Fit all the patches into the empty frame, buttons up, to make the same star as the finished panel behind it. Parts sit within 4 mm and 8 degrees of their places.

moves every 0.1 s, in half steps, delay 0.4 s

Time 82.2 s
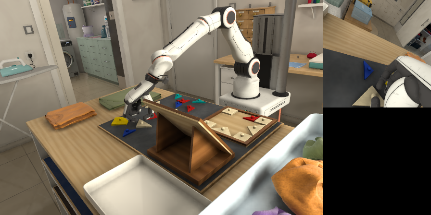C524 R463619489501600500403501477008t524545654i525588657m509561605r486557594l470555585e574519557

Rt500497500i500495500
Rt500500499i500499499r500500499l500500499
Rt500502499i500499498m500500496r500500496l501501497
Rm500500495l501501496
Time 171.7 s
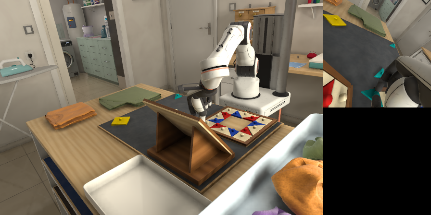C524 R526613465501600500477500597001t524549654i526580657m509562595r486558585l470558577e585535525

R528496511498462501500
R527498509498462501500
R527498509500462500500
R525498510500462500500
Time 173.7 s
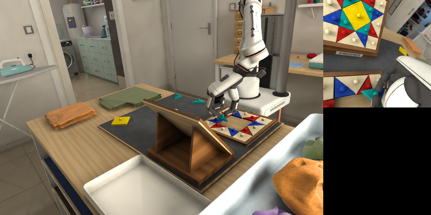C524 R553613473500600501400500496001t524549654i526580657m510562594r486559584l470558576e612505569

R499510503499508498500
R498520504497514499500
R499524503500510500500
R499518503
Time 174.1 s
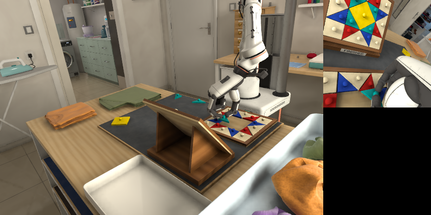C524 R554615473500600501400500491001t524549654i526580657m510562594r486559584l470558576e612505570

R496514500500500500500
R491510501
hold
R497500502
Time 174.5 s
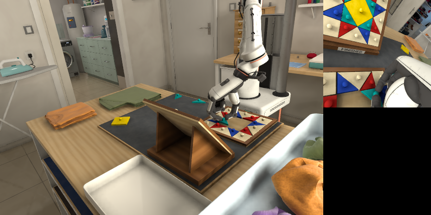C524 R554619473501600500400501498001t524549654i526580657m510562594r486559584l470558576e611505567

hold
hold
Ri500499500
R499498503t500501500
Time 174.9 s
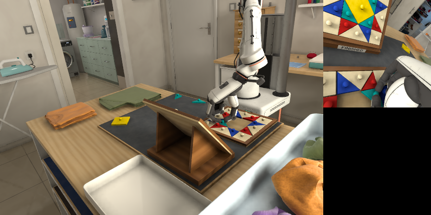C524 R553621473501600500400501498001t524549654i526580656m510562594r486559584l470558576e610506566

Rt500499500i500501500
Rt500498500
Rt500498500i500502500
Rt500497500i500503500
Rt500495500i499508500m500500502r500500501l500500501
Ri498510500m500499506r500498504l501498503
Rt500498500i498509500m499500508r500497505l501498504
Ri499506500m499500508r500497505l501498504
Rm500500503r500500503l500499503
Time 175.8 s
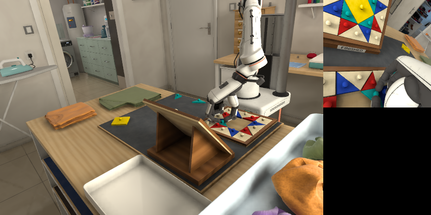C524 R553621473501600500400501498005t524546654i526583656m509562594r486559584l470558576e610506566

R498490501m500500503r500500503l500500503
R498480501m500500502
R498470504500498500500i500499500r499500502l500500502
R498466508500496500500i500497500r499501502
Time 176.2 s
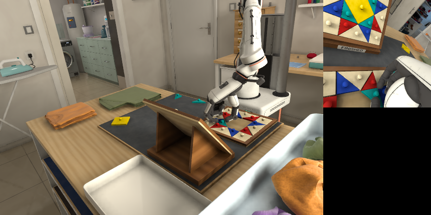C524 R553621473500600500400500498012t524543654i524592656m509562603r486556590l470555581e610506566

R498468515500490500500i500496500
R496476524500480500500
R492486537500472500500i500498500
R489494547500466500500
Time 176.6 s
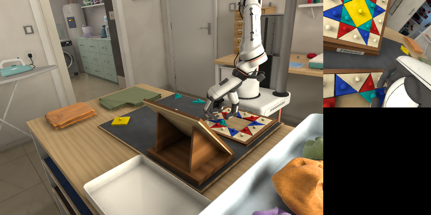C524 R552616473500600500400500497013t524543654i524593656m509561605r486556593l470555584e611505568

R489498551498464501500
R488498554498462501500
R487498555500462500500
R487498555499464498500
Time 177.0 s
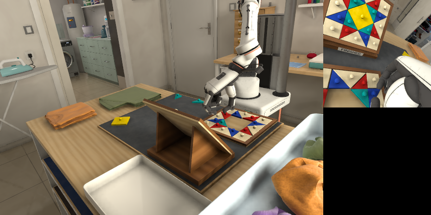C524 R551612479500600501402500480011t524543654i525590657m509561605r486557594l469555584e613503577

R489498551499468498500
R490498548500470500500
R489498544501472502500
R488500542500474500500
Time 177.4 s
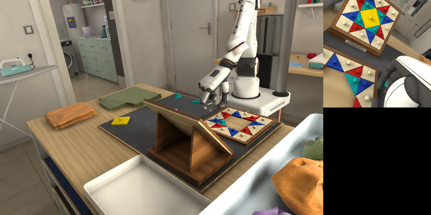C524 R549612491500600500412500453011t524543654i525590657m509561605r486557594l469555584e619503591

R490500541500478500500
R490500541500478500500
R490498541500478500500
R490500541502478499500
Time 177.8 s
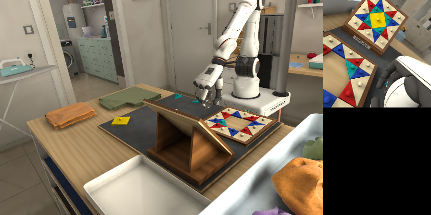C524 R547612501500600500425500434011t524543654i525590657m509561605r486557594l469555584e626504599

R490500541502478499500
R489500547502476499500
R487500552500472500500
R486500558500472500500
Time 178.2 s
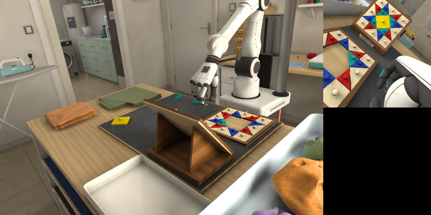C524 R545612509500600500436500423011t524543654i525590657m509561605r486557594l469555584e632506600

R483500569502470499500
R481500580502466499500
R482510579502468499500
R483522571502474499500
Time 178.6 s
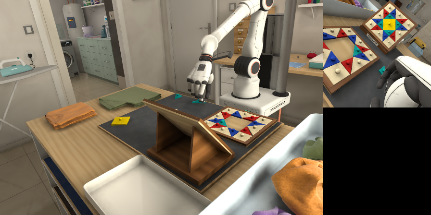C524 R542612520500600500452500412011t524543654i525590657m509561605r486557594l469555584e636506598

R487530552503482498500
R493528535503490498500
R498520515504496500500
R500508507504498500500
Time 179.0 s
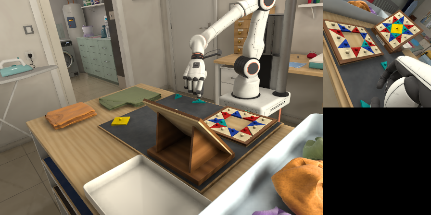C524 R539613535500600499473498404011t524543654i525590657m509561605r486557594l469555584e635505591

hold
hold
R500500500
hold
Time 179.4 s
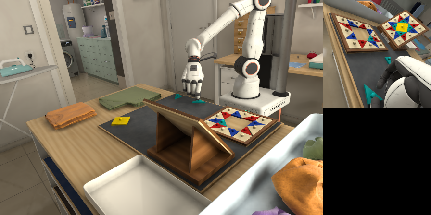C524 R537618542500600499480499402011t524543654i525590657m509561605r486557594l469555584e628504588

hold
R502502499
hold
R500500500
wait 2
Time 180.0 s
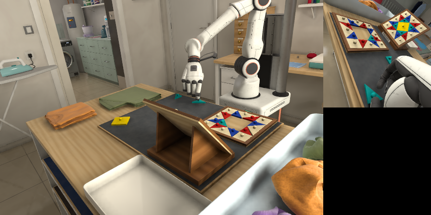C524 R537618542500600500480501402011t524543654i525590657m509561605r486557594l469555584e628504588

R498508501t500503500i500496500
R498516501t500504500i500495500
R498518501i500495500
R500514500t500503500i501495500
R500508500t500503500i501495500
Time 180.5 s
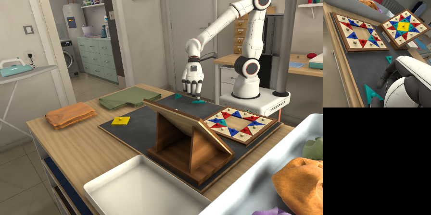C524 R537618541500600500480501402011t524543654i525590657m509561605r486557594l469555584e628504588

Ri501494499
Rt500503500i500495500
Rt500498500i500495500
Rt500500499i500499499r500500499
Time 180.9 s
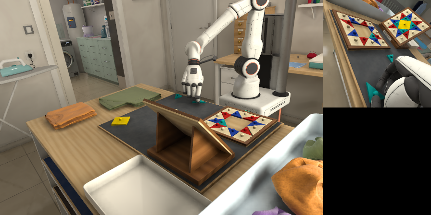C524 R537622541500600501480501402004t524547654i525584657m509561605r486557594l469555584e626503588

Rt501502498i501498498m500500496r500500496l501501497
R501498502m500500495l501501496
R500490500t500504499i500497499r500500496
R502480499t500504500m500500495r500500496l501501496
R502472496m500500496r500501496
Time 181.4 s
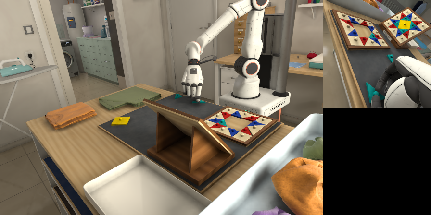C524 R537622541500600500480501402002t524547655i526580657m509561605r486557594l469555584e625503588

R505466490m500500496r500501496l500501497
R513466476500496500500m500501497r500501497l500501498
R522470459500494500500
R532482438499492498500r500502498
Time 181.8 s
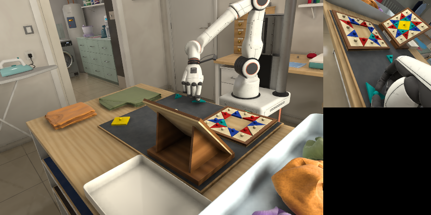C524 R537620541500600501480501402000t524549654i526580656m509561599r486557589l470556580e627504588

R539494422499492498500
R543500417499490498500
R545500416497490499500
R543500417497490499500
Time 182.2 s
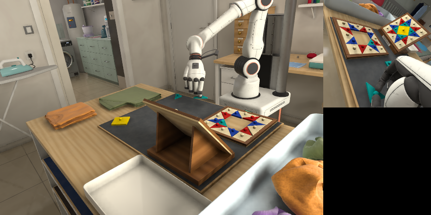C524 R540613536500600501482501402001t524549655i526580657m509562594r486558585l469558576e632504590

R543500417497490499500
R545500416496492500500
R545500416496492500500
R543500417497490499500
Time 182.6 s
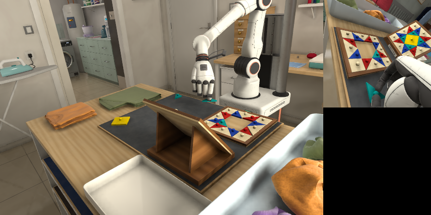C524 R549612519501600502489502401001t524549655i526580657m509563594r486560584l469558576e630504593

R543500417497490499500
R537504430496492500500
R529508447496494500500
R517510466
